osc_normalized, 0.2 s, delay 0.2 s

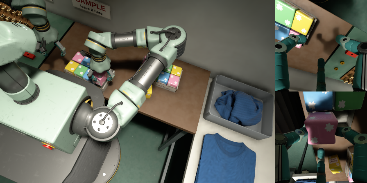R 318 -54 119, 0 0 -100, 80 -60 0, 59, tips 0 -38 147, 33 20 147, -31 18 146. L 329 199 165, 0 0 -100, -82 57 0, 69, tips 0 43 147, 37 -21 147, -37 -21 147. Base. Camera -80 -315 907, 44 8 -90, 36 -93 9

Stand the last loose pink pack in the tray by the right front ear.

[-0.003, -0.001, -0.085, 0.000, 0.000, 0.000, 0.21, 0.000, 0.000, 0.000, 0.000, 0.000, 0.000, 0.000, 0.000, 0.000, 0.000, 0.000, 0.000, 0.000, 0.000, 0.000, 0.02, 0.000, 0.000, 0.000, 0.000, 0.000, 0.000, 0.000, 0.000, 0.000, 0.000, 0.000, 0.000]
